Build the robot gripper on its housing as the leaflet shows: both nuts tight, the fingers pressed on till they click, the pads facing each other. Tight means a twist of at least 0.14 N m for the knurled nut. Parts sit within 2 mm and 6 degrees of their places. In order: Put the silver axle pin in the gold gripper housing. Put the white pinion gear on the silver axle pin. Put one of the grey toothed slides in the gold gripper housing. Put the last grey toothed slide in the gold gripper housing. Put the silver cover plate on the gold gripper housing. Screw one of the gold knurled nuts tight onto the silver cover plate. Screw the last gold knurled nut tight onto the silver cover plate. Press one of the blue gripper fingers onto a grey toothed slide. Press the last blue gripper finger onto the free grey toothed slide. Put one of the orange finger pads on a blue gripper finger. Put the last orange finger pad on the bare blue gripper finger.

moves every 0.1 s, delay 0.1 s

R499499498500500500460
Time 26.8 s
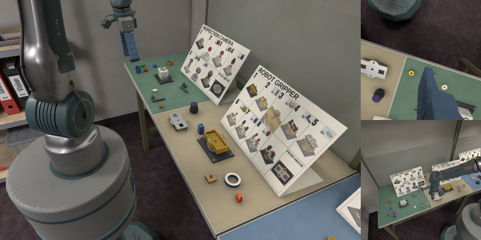C539 R444599480500600499458501591090e425491399

R503499494500501500460
R509499487500503500460
R519498476500506500460
R529498464500509500473
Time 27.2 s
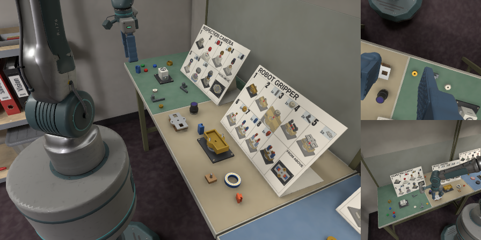C539 R447600477500600499461501592043e425490398

R536498455501511500500
R541499450503513499500
R543499448504513498500
R545499447505513496500
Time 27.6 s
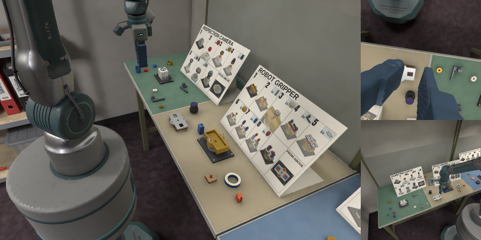C539 R462599459499600503477497597023e425489386

R545498447505513495500
R545498447506513493500
R545498447505513492500
R546499447505512490500
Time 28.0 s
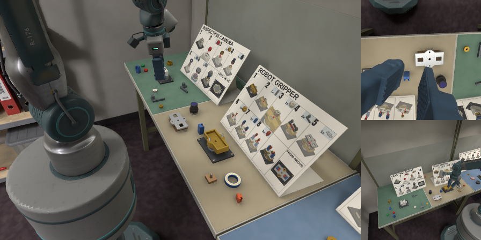C539 R481599437507599512495488599023e418488374

R546499447503512489500
R546498446502512488500
R546500447501511489500
R544502447499509490500
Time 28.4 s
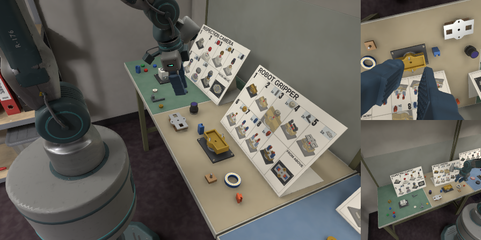C539 R500599416522596516510482598023e411488372

R540511451497507493500
R536522456495506496500
R530537463495504501500
R524550469495501504500
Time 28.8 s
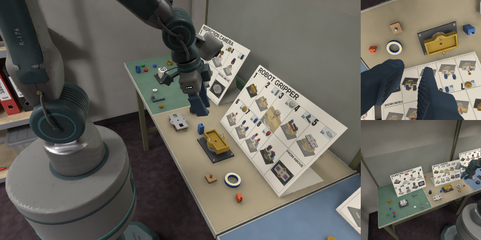C539 R516606397530595511518483597023e419488376

R518559476495498507500
R512564482495497508500
R507566487496496509500
R504567491497496510500
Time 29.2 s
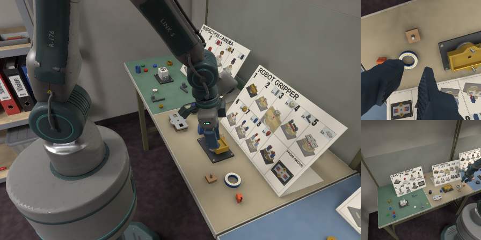C539 R523631387519598506517490598023e448492379

R502564494497497510500
R499558496498497509500
R497545499499498507500
R498531500499499504500
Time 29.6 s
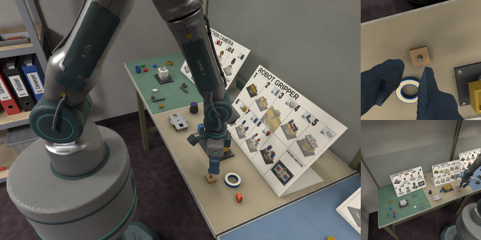C539 R524657385504600504513495599023e477505380

R498516500499500502500
R498506500
hold
hold
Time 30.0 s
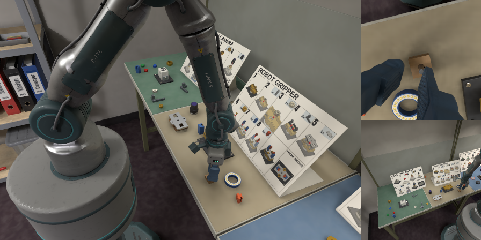C539 R523663385500600503513497599023e485512380

hold
hold
R499498501
R498497501
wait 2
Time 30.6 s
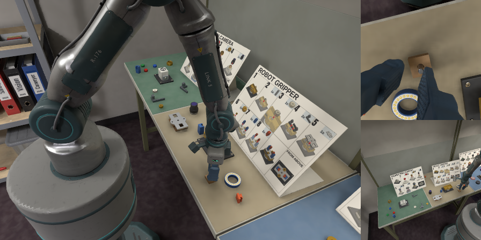C539 R523663385501600503513497599023e485511380

hold
R498504504
R497509507
R497512505
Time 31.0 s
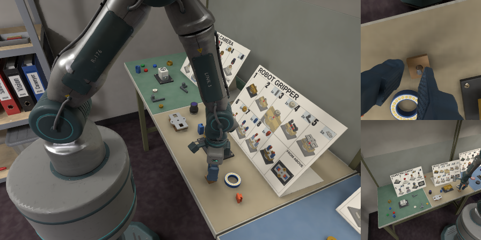C539 R523664386501600503513497599023e485512381

R498512500
R498510498501500500500
R498507498
hold
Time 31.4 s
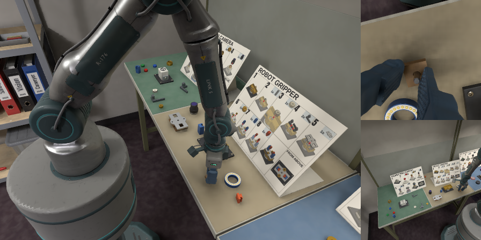C539 R523669386500600504513496599023e489515381

hold
hold
R499499500500500500485
hold
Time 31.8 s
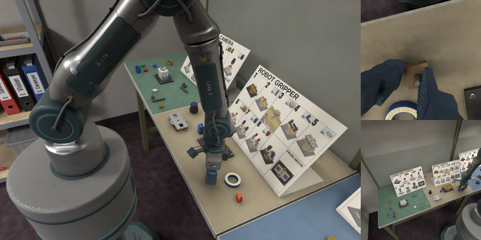C539 R523670386500600504513496599023e490516381

hold
hold
R499496501
R499492501
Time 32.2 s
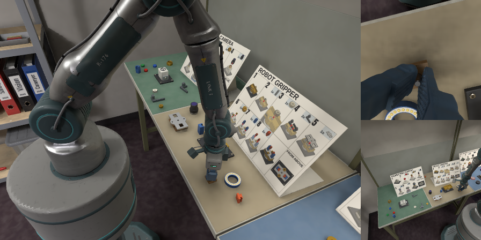C539 R523670386500600504513496599007e490516381

R499490500
R499490500
R499492500
hold
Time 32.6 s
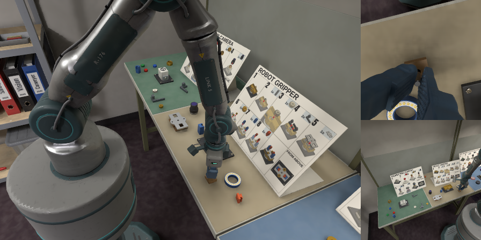C539 R523666386500600504513496599007e487513381

hold
hold
R499491501500500499500
R499482503500499497500
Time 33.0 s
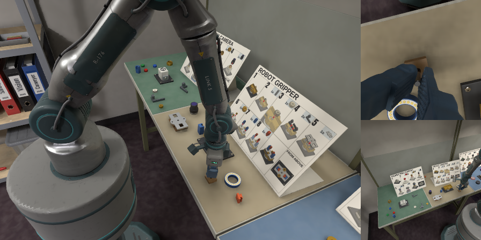C539 R523666386500600504513496599007e487513381

R500473508500496496500
R502469515500493496500
R505472526500489497500
R507478537500485498500
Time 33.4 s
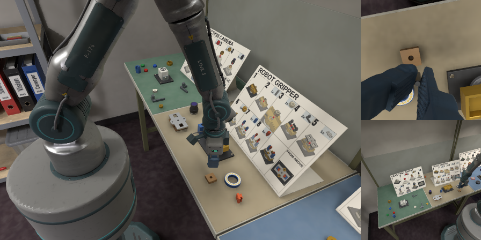C539 R524655390505600504506495600007e478507382

R509486548500480500500
R509493555499477502500
R508500554499479502500
R507505549499482502500
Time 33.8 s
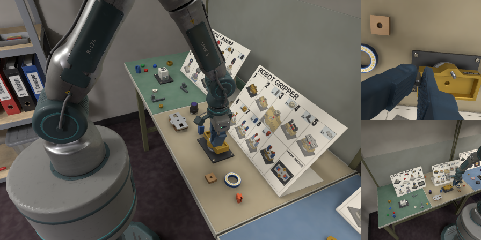C539 R528650410503600504477497597007e475506391

R505510536500488502500
R503513524501493501500
R501515511501497501500
R500514503
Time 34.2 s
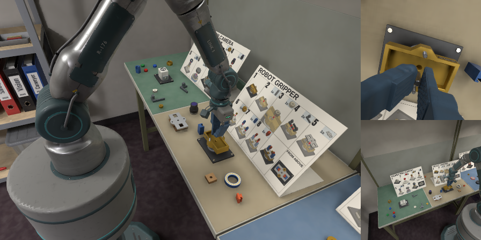C539 R530655424501600503462497592007e480511401

R500509499
R499503499
hold
hold
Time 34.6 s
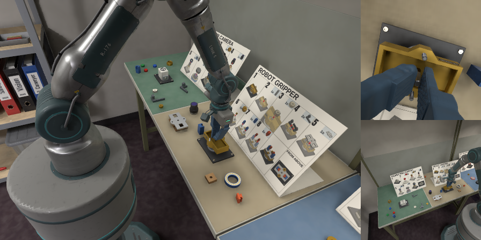C539 R530659424500600504462497592007e483514402

R499502500500500499500
R499505500500500498500
R499505500
R499504500
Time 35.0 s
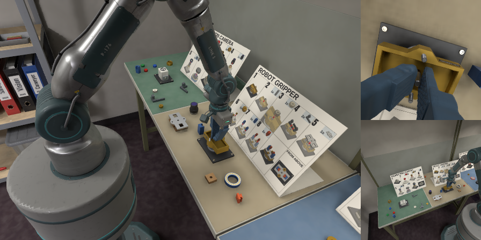C539 R530660424502600504461497592007e483515403

R499503499
R499503499
R499504499
R499504500
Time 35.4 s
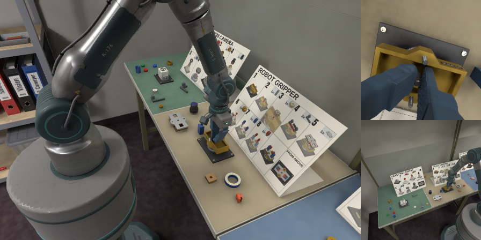C539 R530662424502600504461497592007e484515403

R499502500
hold
hold
R499500500500500500511
hold
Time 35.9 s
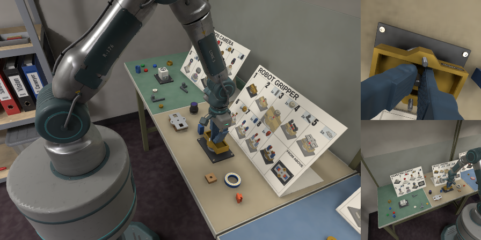C539 R530663424502600504462497592007e485516403

hold
hold
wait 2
R498491501
R498481501500501500524
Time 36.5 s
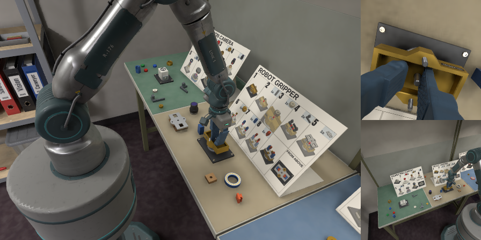C539 R530663424501600504461497592018e485516403

R498469501501500499500
R498465503501499497500
R497468514503497493500
R495476528505494489500
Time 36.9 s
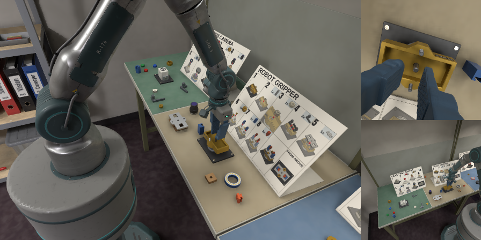C539 R530652425503600504461497592032e478510401

R491484544508490483500
R489488557511487477500
R486491564513486473500
R483493567515486473500
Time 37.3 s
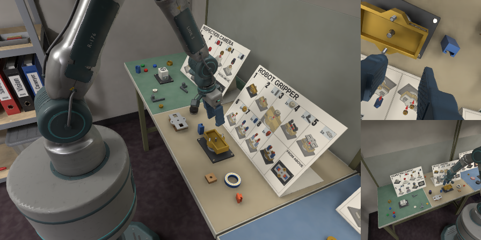C539 R527645445529594520447499585042e465503407

R478494569516486476500
R473494571517485479500
R470496566515486483500
R467497562512487488500
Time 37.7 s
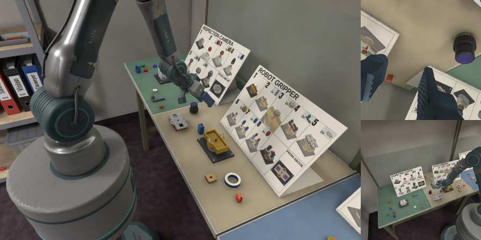C539 R520643470550576542433503574042e461506417

R463497560507487493500
R459498557503487497500
R455499553499487503500
R452500549494488507500
